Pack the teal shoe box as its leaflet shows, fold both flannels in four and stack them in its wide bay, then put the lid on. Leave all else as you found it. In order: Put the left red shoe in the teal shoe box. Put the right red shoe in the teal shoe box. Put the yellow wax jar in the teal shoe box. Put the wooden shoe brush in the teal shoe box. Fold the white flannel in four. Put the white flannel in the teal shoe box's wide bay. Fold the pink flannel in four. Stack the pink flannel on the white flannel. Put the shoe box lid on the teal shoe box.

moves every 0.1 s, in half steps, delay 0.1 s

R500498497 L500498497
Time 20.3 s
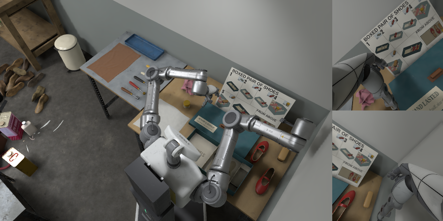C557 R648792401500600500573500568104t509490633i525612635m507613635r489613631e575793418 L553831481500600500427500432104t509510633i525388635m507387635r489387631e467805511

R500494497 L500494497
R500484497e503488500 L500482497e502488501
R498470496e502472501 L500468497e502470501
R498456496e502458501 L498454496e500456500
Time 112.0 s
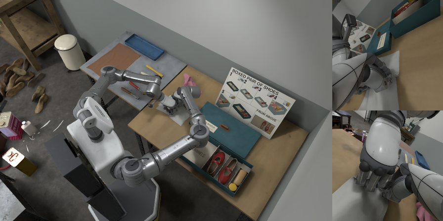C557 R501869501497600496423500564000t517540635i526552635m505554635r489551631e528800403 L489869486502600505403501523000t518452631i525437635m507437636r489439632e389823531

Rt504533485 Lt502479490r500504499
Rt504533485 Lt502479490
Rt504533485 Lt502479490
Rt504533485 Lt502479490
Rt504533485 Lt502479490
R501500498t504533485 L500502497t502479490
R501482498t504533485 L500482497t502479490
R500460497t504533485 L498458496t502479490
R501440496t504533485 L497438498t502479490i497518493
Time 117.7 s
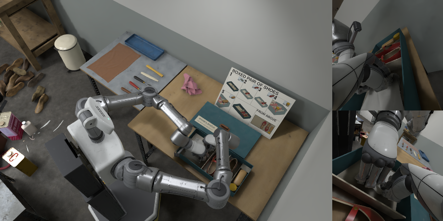C557 R546866415497600496423500563000t517541635i526552635m505554635r489551631e541791326 L534866401516599501405515527000t518452631i524436636m506437635r489441632e457818482

Rt504532485 Lt502480491i498518493
R499498502t502520492i497494497m501500498r500508501 L497496500t500490495i499511495m500504497r500497500
R499496502t499498498i500511500m502515500r500519501 Lt498509501i500498498m500494499r500489500
R497496500t497483500i499524500m502521501r500523500 L497496500t496520503i500490500m500489500r500490499
Rt497480500i499519499m501517500r500515499 L497494500t496522503i501488500m500489500r500487500
R497494500i499517500m500512500r500509499 Lr500492500
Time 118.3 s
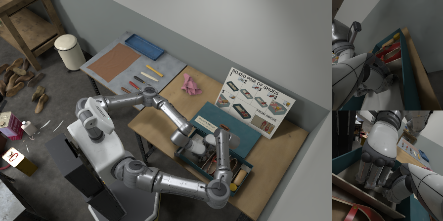C557 R546866415497600496423500563020t516533634i526568635m507571635r489571632e541791326 L534866401516599501405515527018t516464633i524431635m506430635r489432631e457818483

R497492500t499495500i499506500m500505500r500505500 L497494500t499505500i500497500
R497488500 L497488500
R497478500e502488504 L497478500t500499500e501498498
R498458499t500498500e500478503 L494458501m500501500e504482505
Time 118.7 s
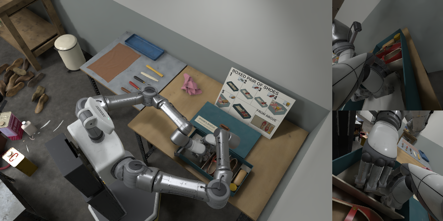C557 R546864416497600496423500563037t514524634i525578635m507578635r489578632e541789326 L534864401516599501405515527033t515474634i525425635m506425635r488425631e457817483

R503436500t500499500e498472499 L485438506e504470511
R517420498500502500500e499468502 L466422519498498499500
R526420505500506500500 L450422540500496500500
R518442533499520502500t500501500 L458442576500488500500
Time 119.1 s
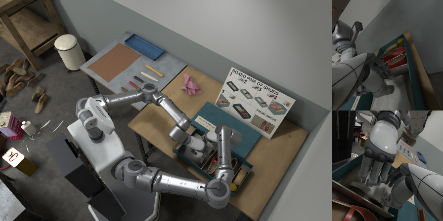C557 R548853415497600496423500564039t514523634i525578635m507578635r489578632e540784325 L530853402516599501405515527032t515473634i525425635m506426635r488425631e457812486

R503466560499534502500 L476468607499480504500
R492484578499542502500 L490488624498476506500
R487492585500546500500 L495496628499476504500e446498569
R484494585500548500500 L496498629499474504500e443506563
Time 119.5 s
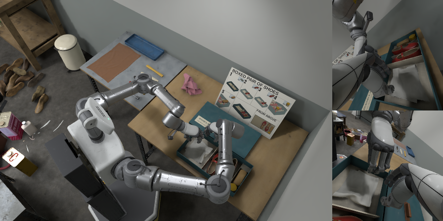C557 R549844428494600496442500582038t514524634i525578635m507578635r489578632e541780331 L524845426515599502402514512032t515473634i525425635m506426635r488425631e445807505

R482494584501546498500 L495500628499474504500
R484496585501546498500 L496500626499474504500
R483496587503546500500 L497500628502474504500
R484496585503546500500e504484558 L497500628500474503500
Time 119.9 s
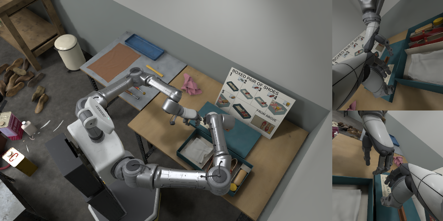C557 R546843447493600497473501596038t514524634i525578635m507578635r489578632e543777341 L523845454511599503401511493032t515473634i525425635m506426635r488425631e433806517

R482498584501546498500 L497500628499474504500
R481498586501546498500 L496500629499476504500e449500535
R481500586503546500500 L496500626500476503500e454504528
R483502587503546500500 L496504626499474502500
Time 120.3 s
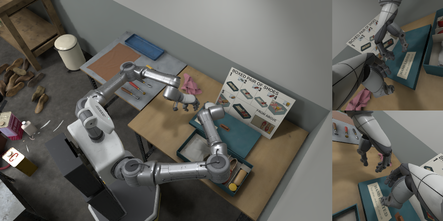C557 R544843463492600499503501600038t514524634i525578635m507578635r489578632e543775351 L523845478508600504403508477032t515473634i525425635m506426635r488425631e424805523

R484502585503546500500 L497506625499474502500
R482502584503548500500 L497506628499474502500
R482504584501548498500 L496506626499474502500
R481504586501546498500 L496506626499474502500
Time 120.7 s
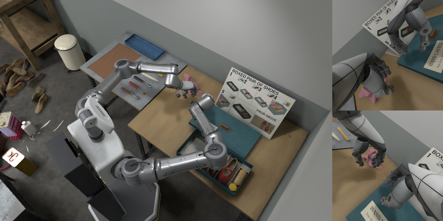C557 R540844483491600503541501591038t514524634i525578635m507578635r489578632e541779372 L522847509505600503410506457032t515473634i525425635m506426635r488425631e414804528

R484504585502546497500 L497506625499474502500
R484506585502546497500e465522604 L496508626499474502500
R482508584501546498500e455518611 L497508625499474502500e504502498
R482506584501546498500e445518614 L498508623499476502500e515502494
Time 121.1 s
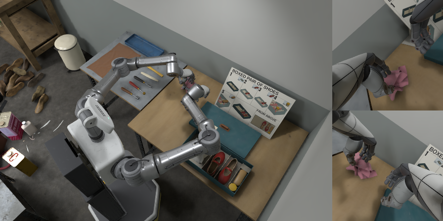C557 R537845500493600506566500575038t514524634i525578635m507578635r489578632e536782388 L521849533502600502419503442032t515473634i525425635m506426635r488425631e412803529

R484506582501546498500e435520611 L499508622499476502500e524502488
R486506576501542498500e430522605 L498506613500476500500
R486504566501538498500e428522594 L498506600502478501500
R489502549502530497500e438518573 L498504573502484501500
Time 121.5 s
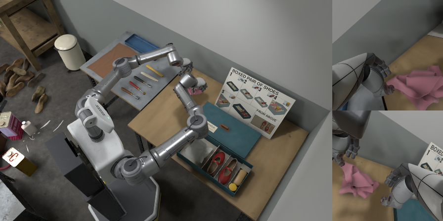C557 R534846520494600508588501547038t514524634i525578635m507578635r489578632e519786415 L519851563500600499432500427032t515473634i525425635m506426635r488425631e417802527

R492502531502520497500e453516553 L501500546503490500500
R495500514e473512530 L501498518
Re489504512 L502496501503498500500
hold
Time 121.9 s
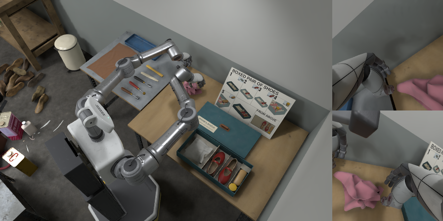C557 R532847526496599510594500535038t514524634i525578635m507578635r489578632e513787421 L519852572500600500436500423032t515473634i525425635m506426635r488425631e419801526

R498498496500500500500
hold
hold
hold
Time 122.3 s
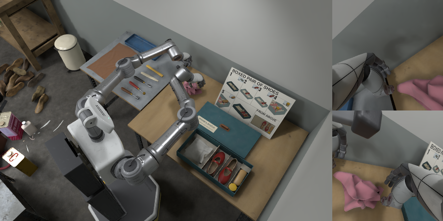C557 R532847526496599509593500535038t514524634i525578635m507578635r489578632e513787421 L519852572500600500437500423032t515473634i525425635m506426635r488425631e419801526

hold
R502498494 L499496494
L500494493
hold
hold
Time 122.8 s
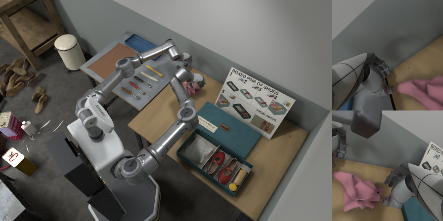C557 R532847526496599509593500536038t514524634i525578635m507578635r489578632e514787421 L520852572500600500437500423032t515473634i525425635m506426635r488425631e419801526

hold
R495520494502508501500 L494524495500502500500
R492542494503514500500 L489550494
R491548496503512500500 L489558494500502500500
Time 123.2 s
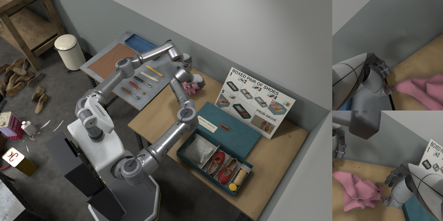C557 R532851525497599511595500531038t514524634i525578635m507578635r489578632e513790422 L519857571499600500436500423032t515473634i525425635m506426635r488425631e418804526

R494542495502508501500 L494546495
R498534493502506501500 L496536495
R498532493 L496530495
R498528496 L498528496
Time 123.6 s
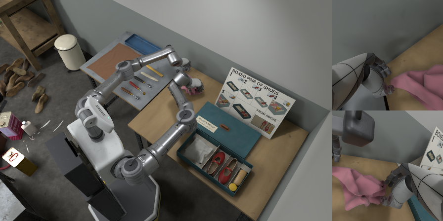C557 R531859525497599512596500526038t514524634i525578635m507578635r489578632e512795422 L518865571500600500436500423032t515473634i525425635m506426635r488425631e418808526

R500526497 L498526496
R500516497 L498516496
hold
hold
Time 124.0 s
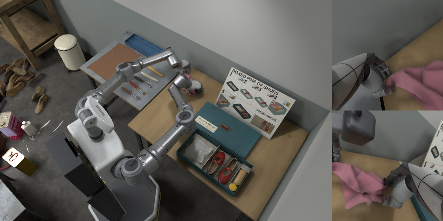C557 R531864525497599512596500526038t514524634i525578635m507578635r489578632e511798423 L518870571500600500436500423032t515473634i525425635m506426635r488425631e418810525

hold
Rt500501500i500499500m500498500r500498500 Li500501500m500501500r500502500
Rt501504500i500496500m500495500r500494500 Lt501496500i500504500m500504500r500505500
Ri500496500m500495500 Lr500505500
Rt501504500i500496500m500495500r500494500 Li500505500m500504500r500505500
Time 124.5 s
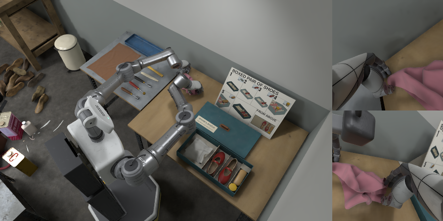C557 R531864525497599512596500526031t515527634i525575635m507574635r489573632e511798423 L518870571500600500436500423028t515471634i525427635m506429635r489429631e418810525

Rt501503500i500496500m500495500r500494500 Lt501496500i500505500m500504500r500505500
Rt501503500i500496500m500495500r500494500 Li500505500m500504500r500505500
Rt501503500i500496500m500495500r500494500 Lt501496500i500506500m500504500r500505500
Rt501503500i500495500m500495500r500494500 Lt501497500i500506499m500504500r500505500
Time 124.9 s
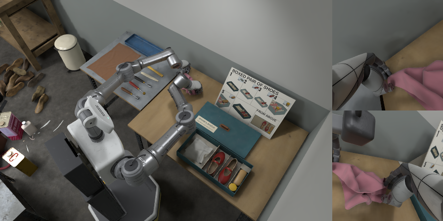C557 R531864525497599512596500526022t515531634i525570635m507568635r489566632e511798423 L518870571500600500436500423020t516467634i525430636m506433635r489435632e418810525

Rt501503500i500495500m500495500r500494500 Lt501497500i500507499m500504500r500505500
Rt501504500i500495500m500495500r500494500 Lt501497500i500507499m500504500r500506500
Ri500495500m500495500r500494500 Lt500497500m500504500r500506500
Rt501504500i500495500m500495500r500494500 Lt500497500i500504500m500504500r500506500
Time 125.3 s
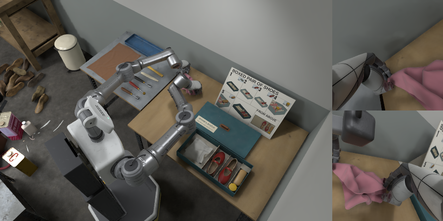C557 R531864525497599512596500526012t516535634i525564635m507562635r489559632e511798423 L518870571500600500436500423011t516465634i525438635m506438635r489442632e418810525

Rt501504500i500495500m500495500r500494500 Lt501496500i500504500m500505500r500506500
Ri500495500m500495500r500494499 Lm500505500r500505500
Rt501504501i500495500m500494500 Lt501495500i500504500m500505500
Rt501504501i500494500m500494500 Lt501494500i500504500m500505500
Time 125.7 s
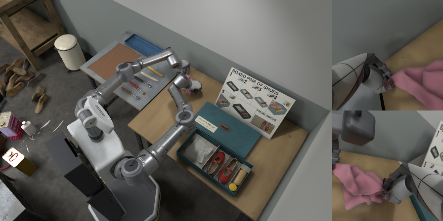C557 R531864525497599512596500526003t517538634i525559636m507556636r489552631e511798423 L518870571500600500436500423005t516464635i525441635m506444635r489448632e418810525

Rt501504500i500494499 Lt501493500i500504500m500505500
Rt501506500i500494499 Lt501492500i500505500
Rt501507500 Lt502491499i500504500
Lt502489499i500504499
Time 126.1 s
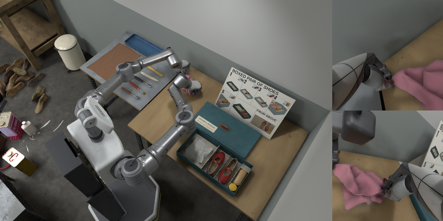C557 R531864525497599512596500526000t517542636i526554636m507552636r489551631e511798423 L518869571500600500436500424000t516461636i526446636m506448636r489449632e418810525

Rt501507499i499498499 Lt502487497i499503499m500503499
Rt502517494i497491497m499495497 Lt503475491i497510496m500506496
Rt503528488i495484493m499492495 Lt505464485i495516493m499510495
Rt504535483i494479491m499489494 Lt505460482i494518491m499511494
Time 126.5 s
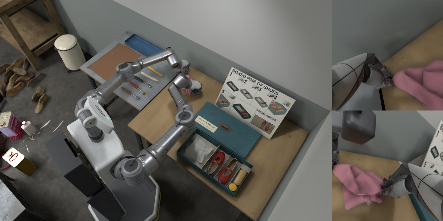C557 R531864525497599512596500526000t517544636i526556636m506552636r489551631e511798423 L518869571500600500436500424000t517460636i526447635m506448636r489449632e418810525

Rt504534484 Lt505461482
Rt504533484m499491495 Lt505463483i494519491m501505497
Rt504533483 Lt504466484m501503498
Rt504533483 Lt504467484
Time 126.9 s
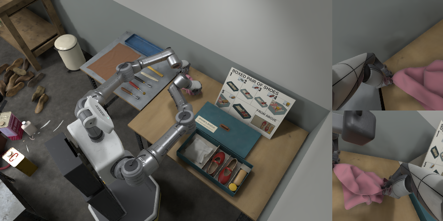C557 R531864525497599512596500526000t518545635i525554636m508550635r489551631e511798423 L518870571500600500436500424000t518454635i528444636m506454633r489449632e418810525

Rt504533483 Lt504467484
Rt504533483 Lt504468484
Rt504534483 Lt504468484
Rt504534484 Lt504468484
R500496497t504534484 L498500499t504468484
R500482497500498500500t504534484 L498480499t504468484
R501464496498496499500t504534483 L497458498t504468484
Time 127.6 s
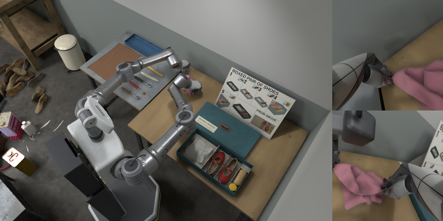C557 R531862525497599512596500527000t517545635i525554636m508550635r489551631e511798422 L518869571500600500436500423000t518453635i528444636m506454633r489449632e418810525

R502456494495486496500t504534483e505472496 L496446495t504468484
R504458495492474497500t504534483e506468495 L496448492t504468484
R508460496491468496500t504534484 L496450492t504468484
R508462496491464496500t504534484 L497452490500498500500t504468484
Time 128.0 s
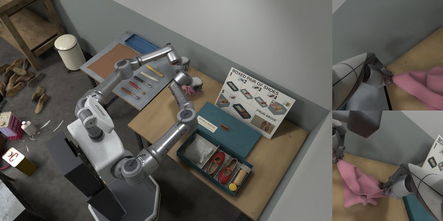C557 R532854525498600506591499542000t518545635i525554636m508550635r489551631e514791421 L517858571500600500436500423000t518453635i528444636m506454633r489449632e416804527

R511456496492464497500t504533484 L494448488t504468484
R516446492492464497500t504533484 L491438486t504468484
R522430487496466499500t504533484 L486422479t504468484
R529414484498468499500t504533484e519454474 L480408470t504468484e488468509
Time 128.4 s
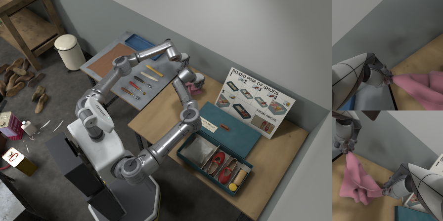C557 R535845524500600500578500562000t518545635i525554636m508550635r489551631e517786418 L516848568500600500436500423000t518453635i528444636m506454633r489449632e414800529

R532408484500472500500t504533484 L479400467t504468484
R532406484502478501500t504533484 L479400467t504468484
R532408484502486501500t504533484 L479402467t504468484
R534408485500492500500t504533484 L479402467t504468484
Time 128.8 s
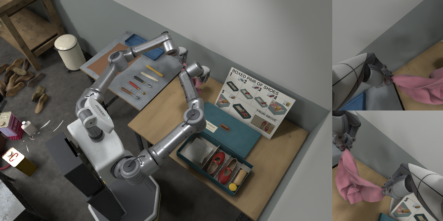C557 R543823521500600500564500577000t518545635i525554636m508550635r489551631e522773411 L511825561500600501436501423000t518453635i528444636m506454633r489449632e409789531

R534410485t504533484e486458505 L478402469t504468484
R529414484t504533484 L478406469t504468484
R522430487t504533484 L483424475t504468484
R517452490t504533484 L490446480t504468484
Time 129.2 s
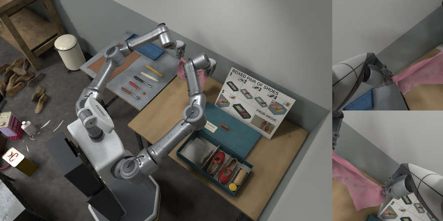C557 R549807519500600500563500577000t518545635i525554636m508550635r489551631e520766410 L507808556500600501436501423000t518453635i528444636m506454633r489449632e407781532

R510476493t504533484 L496472489t504468484
Rt504533484 Lt504468484
Rt504533484 Lt504468484
R498498496t504533484 Lt504468484
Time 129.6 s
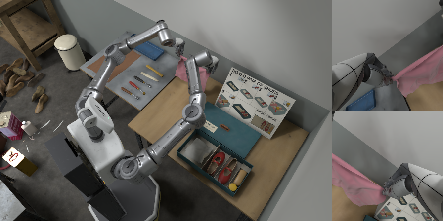C557 R551803519500600500563500577000t518545635i525554636m508550635r489551631e519764410 L507803555500600500436500423000t518453635i528444636m506454633r489449632e407778531

Rt504533484 Lt504468484
Rt504533484 Lt504468484
R499498494t504533484 Lt504468484
Rt504533484 Lt504468484
